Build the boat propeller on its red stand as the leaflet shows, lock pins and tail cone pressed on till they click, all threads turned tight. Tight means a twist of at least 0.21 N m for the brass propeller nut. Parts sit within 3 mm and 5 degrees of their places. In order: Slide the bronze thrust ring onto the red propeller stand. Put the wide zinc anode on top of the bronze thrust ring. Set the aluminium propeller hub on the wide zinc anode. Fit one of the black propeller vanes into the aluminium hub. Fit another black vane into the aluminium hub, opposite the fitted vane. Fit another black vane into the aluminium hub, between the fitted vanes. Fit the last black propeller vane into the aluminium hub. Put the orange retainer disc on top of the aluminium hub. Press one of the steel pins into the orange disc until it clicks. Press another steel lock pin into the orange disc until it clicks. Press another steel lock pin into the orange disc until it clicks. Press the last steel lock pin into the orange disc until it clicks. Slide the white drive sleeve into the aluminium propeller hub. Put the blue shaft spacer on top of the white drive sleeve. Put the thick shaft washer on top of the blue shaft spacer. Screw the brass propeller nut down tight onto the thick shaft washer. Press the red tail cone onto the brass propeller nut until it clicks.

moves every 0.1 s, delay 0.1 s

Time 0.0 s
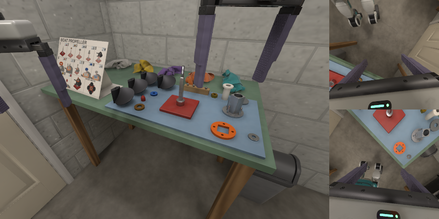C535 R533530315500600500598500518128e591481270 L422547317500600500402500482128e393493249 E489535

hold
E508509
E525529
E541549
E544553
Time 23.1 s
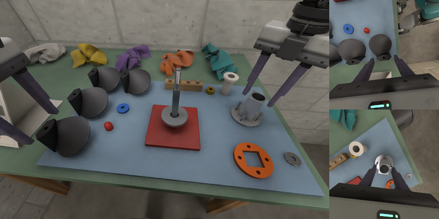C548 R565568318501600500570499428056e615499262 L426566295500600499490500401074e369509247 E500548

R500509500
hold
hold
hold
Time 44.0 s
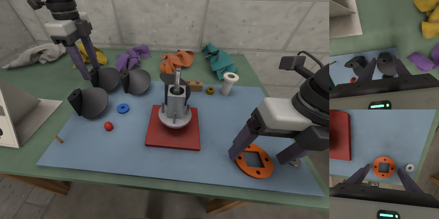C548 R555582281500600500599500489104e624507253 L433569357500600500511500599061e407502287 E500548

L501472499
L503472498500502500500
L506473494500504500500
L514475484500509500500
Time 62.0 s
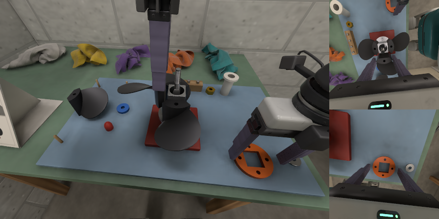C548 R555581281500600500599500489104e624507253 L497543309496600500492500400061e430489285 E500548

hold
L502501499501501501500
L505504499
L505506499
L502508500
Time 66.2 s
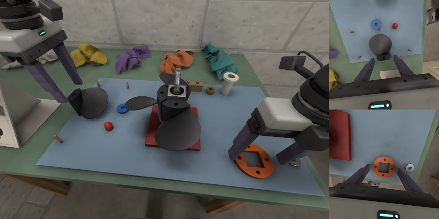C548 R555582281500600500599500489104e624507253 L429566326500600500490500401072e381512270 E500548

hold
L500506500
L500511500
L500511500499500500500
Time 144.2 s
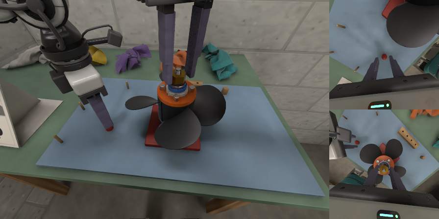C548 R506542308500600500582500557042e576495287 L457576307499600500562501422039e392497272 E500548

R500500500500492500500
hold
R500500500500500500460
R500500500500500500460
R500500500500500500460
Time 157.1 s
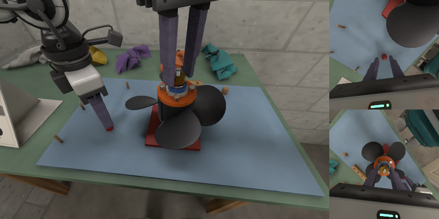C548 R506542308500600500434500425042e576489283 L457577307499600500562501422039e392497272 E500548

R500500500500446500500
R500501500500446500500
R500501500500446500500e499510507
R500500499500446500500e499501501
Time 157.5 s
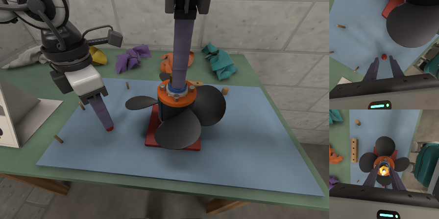C548 R506543308500600500511500401042e576495287 L457577307499600500562501422039e392497272 E500548

R500500499500446500500e499497499
R500500500500446500500e499500500
R500500500500445500500e499500500
R500500500500445500500e499501501
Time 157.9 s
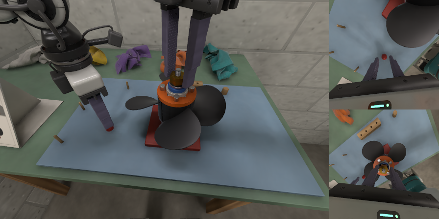C548 R506543308500600500574500433042e576495287 L457577307499600500562501422039e392497272 E500548

R500500500500446499500e499500501
R500500500500446499500e498500501
R500500500500446500500e499498499
R500500500500450500500e500500500
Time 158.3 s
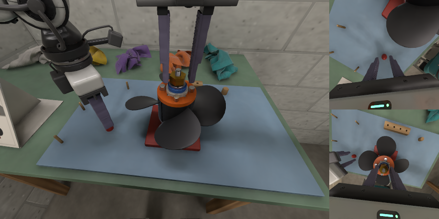C548 R506543308500600500600500510042e576495287 L457577307499600500562501422039e392497272 E500548

R500500500500458500500
R500500500500475500500
R500500500500491500500
R500500500
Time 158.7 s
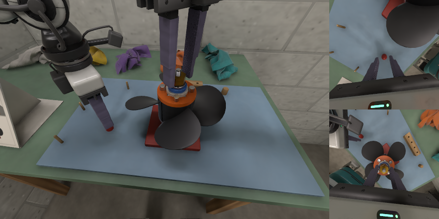C548 R506543308500600500576500565042e576497288 L457577307499600500562501422039e392497272 E500548

R500500500500500500460
R500500500500501500460
R500500500500501500460
hold
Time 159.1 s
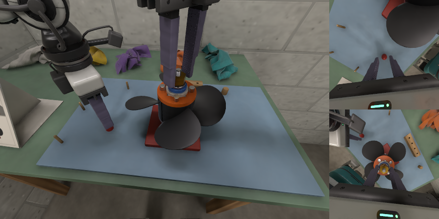C548 R506543308500600500576500565041e576497288 L457577307499600500562501422039e392497272 E500548

hold
R500500500500500499490
R500500500500500499490
R500500500500500500490
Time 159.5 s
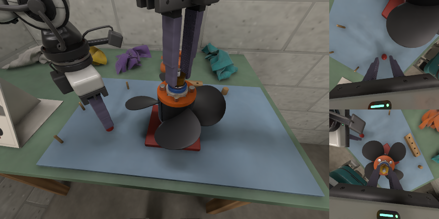C548 R506543308500600500576500565030e575497288 L457577307499600500562501422039e392497272 E500548

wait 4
R500500500500518500500
R500500500500537500500e501489492
R501500501500548500500
R501500501500552500500
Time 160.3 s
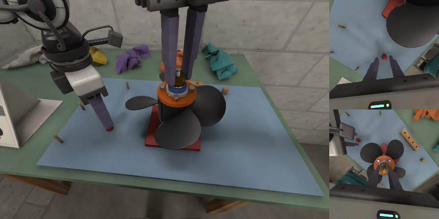C548 R506543308500600500594500534030e576493286 L457577307499600500562501422039e392497272 E500548

R501500501500554500500e500486490
R501500501500554500500
R501500501500554500500
R502500501500552500500e499486488
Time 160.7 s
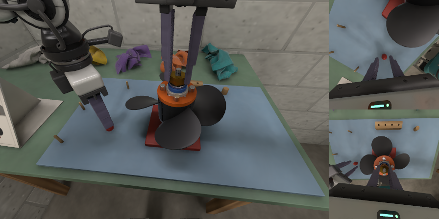C548 R506543308500600500593500464030e576489283 L457577307499600500562501422039e392497272 E500548

R502500501500539500500
R502500500500526500500
R502500500500520499500
R502500500500518499500
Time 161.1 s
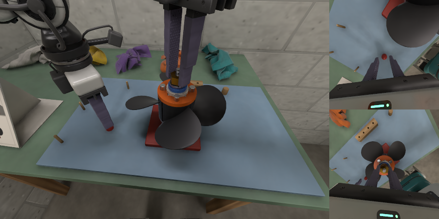C548 R506543308500600500553500415030e575484278 L457577307499600500562501422039e392497272 E500548

R502500500500517499500
R502500500500520499500
R502500500500533499500e497489490
R502500500500547499500
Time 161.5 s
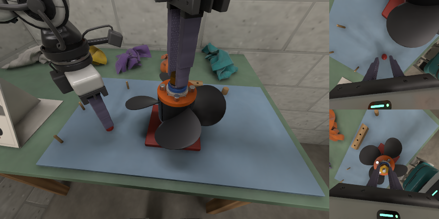C548 R506543308499600500530500405030e574482277 L457577307499600500562501422039e392497272 E500548

R502500500500553499500
R502500499500554499500e492485483
R502500499500554499500
R502500499500554499500
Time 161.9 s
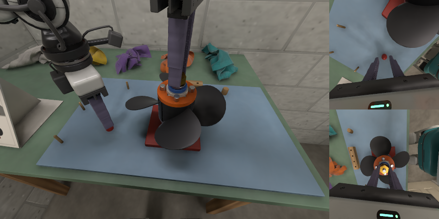C548 R506543308499600500446500416030e571475269 L457577307499600500562501422039e392497272 E500548

R502500499500554499500
R502500499500554500500e493491489
R502500498500554500500e497496495
R502500498500554500500e500500500
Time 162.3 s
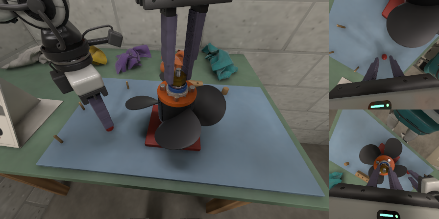C548 R506543308500600501404500472030e568471265 L457577307499600500562501422039e392497272 E500548

R501500498500554500500e501501501
R501500498499552500500e499499499
R501500498499539500500e499499499
R501500498500525500500e501501501
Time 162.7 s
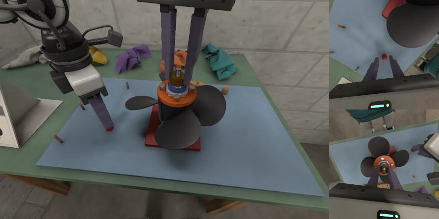C548 R506543308500600500414500551030e568471265 L457577307499600500562501422039e392497272 E500548

R501500498500519500500
R500500499500518500500e501501502
R500500499500518500500e502502504
R500500499500519500500
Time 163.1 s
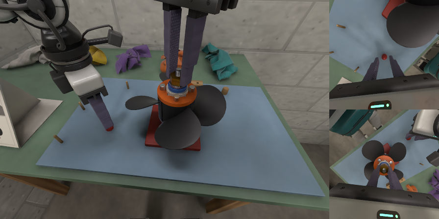C548 R506543308500600500436500577030e568471265 L457577307499600500562501422039e392497272 E500548

R500500499500528500500e500500499
R500500499500535500512
R500500499500524500500
hold
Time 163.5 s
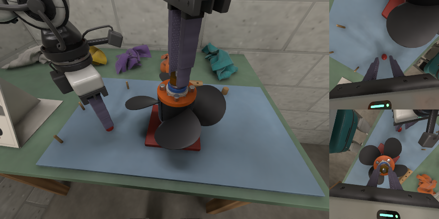C548 R506543308500600500473500596030e567471264 L457577307499600500562501422039e392497272 E500548

hold
hold
R500500500500500500500
R500500500500497500500
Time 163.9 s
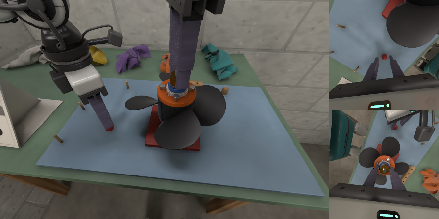C548 R506543308500600500480500598042e567470264 L457577307499600500562501422039e392497272 E500548

R500500500500482500500
R500500500500464500500
R500501500499453500500
R500500500500448500500
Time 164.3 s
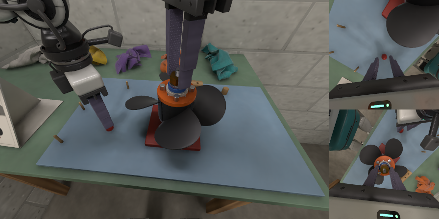C548 R506543308500600500453500588042e569472266 L457577307499600500562501422039e392497272 E500548

R500500501500446500500
R500500500500448500500
R500500500500461500500
R500500500500475500500
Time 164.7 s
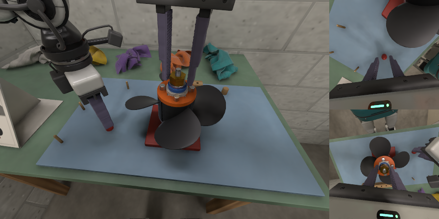C548 R506543308500600500404500528042e573479274 L457577307499600500562501422039e392497272 E500548

R500500500500481500500
R500500500500482500500
R500501500499483500500
R500501500500480500500
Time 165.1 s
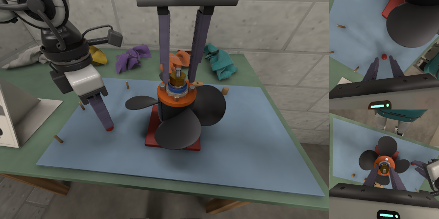C548 R506543308500600500400500491042e574483277 L457577307499600500562501422039e392497272 E500548

R500500500500467500500e502506505
R500500499500453500500
R500500500500447500500
R500500500500446500500
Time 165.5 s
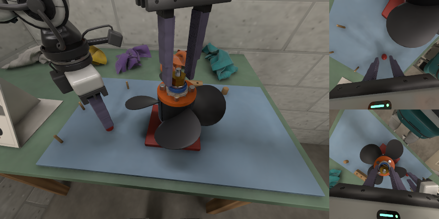C548 R506543308500600500415500447042e575485280 L457577307499600500562501422039e392497272 E500548

R500500500500446500500
R500500500500446500500e500511509
R500500500499446500500
R500500500500446500500
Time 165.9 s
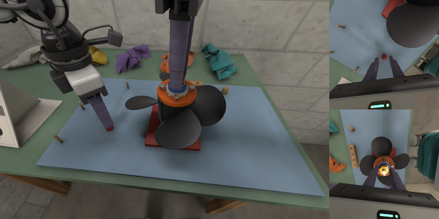C548 R506543308500600500482500402042e576492285 L457577307499600500562501422039e392497272 E500548

R500501500500445500500e499507505
R500500500500445499500e498502502
R499500500500446499500e498500500
R500500500500446500500e499500500
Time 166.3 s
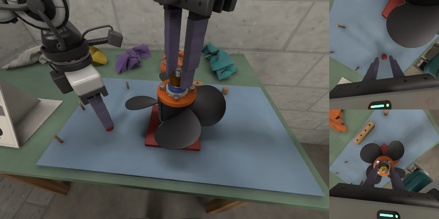C548 R506543308500600500561500420042e576495287 L457577307499600500562501422039e392497272 E500548

R500500500500446500500e501498498
R500500500500448500500e500500501
R500500500500461500500
R500500500500475500500e500500500
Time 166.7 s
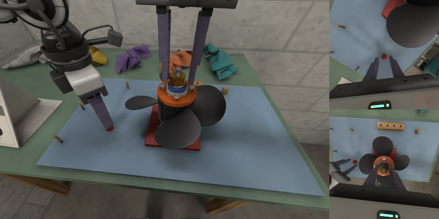C548 R506543308500600500600500497042e576496288 L457577307499600500562501422039e392497272 E500548

R500500500500481500500e500494496
R500500500500482500500
R500500500500482500500
R500500500500481500500
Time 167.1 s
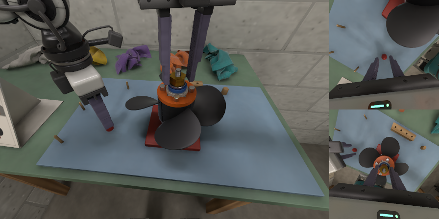C548 R506543308500600500596500527042e576496288 L457577307499600500562501422039e392497273 E500548

R500500500500472500500e499498498
R500500500500465499500e499496497
R500500500500476500500
R500500500500491500500
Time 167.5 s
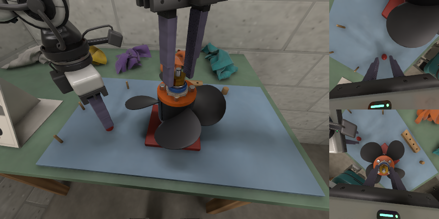C548 R506543308500600500580500561042e576495287 L457577307499600500562501422039e392497272 E500548

hold
R500500500500500500460
R500500500500501500460
R500500500500501500460
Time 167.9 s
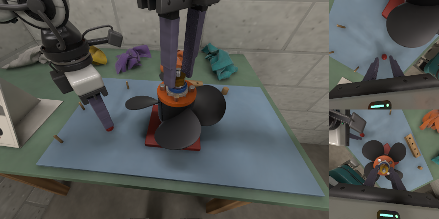C548 R506543308500600500574500567042e576495287 L457577307499600500562501422039e392497272 E500548

R500500500500500500500
R501500500500500500470
hold
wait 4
R500500500500517500500
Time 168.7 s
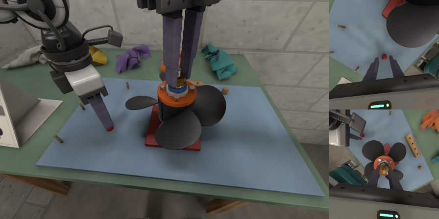C548 R506543308500600500575500567030e576495287 L457577307499600500562501422039e392497272 E500548

R500500500500536500500
R501500500500546500500e501487491
R501500500500550500500
R501500501500552500500
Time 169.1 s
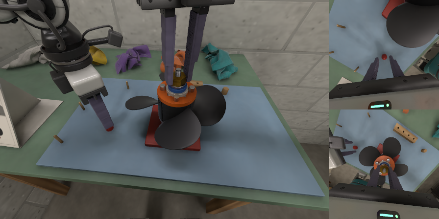C548 R506543308500600500600500508030e576491284 L457577307499600500562501422039e392497272 E500548

R501500501500553500500e499485489
R501500501500553500500
R501500500500553500500
R502500500500553500500e497485487
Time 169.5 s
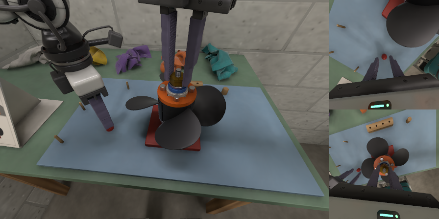C548 R506543308500600500581500442030e576487281 L457577307499600500562501422039e392497273 E500548

R502500500500553500500
R502500500500553499500
R502500500500553499500e494485485
R502500500500553499500
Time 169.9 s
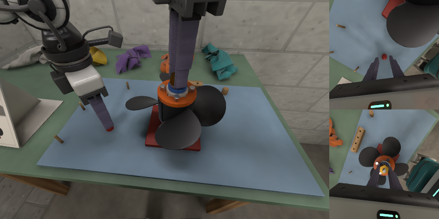C548 R506543308499600500504500400030e573479274 L457577307499600500562501422039e392497272 E500548

R502500500500553499500e492486484
R502500499500552499500
R502500499500552499500e490486483
R502500499500553500500e492489486
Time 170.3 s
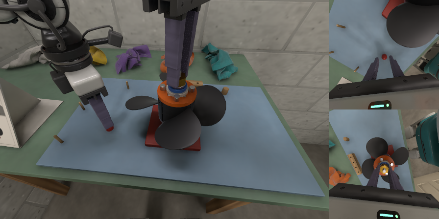C548 R506543308500600500431500428030e569473267 L457577307499600500562501422039e392497272 E500548

R502500499500553500500e495494492
R502500499500553500500e497497496
R502500499500553500500e499499499
R501500498499553500500e500500500
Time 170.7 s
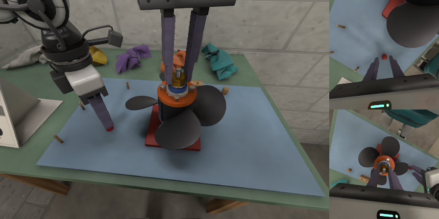C548 R506543308500600501400500500030e568471265 L457577307499600500562501422039e392497272 E500548

R501500498499551500500e501501502
R501500498500545500500e501501501
R501500498500538500500e501501501
R501500499499530500500e501501501
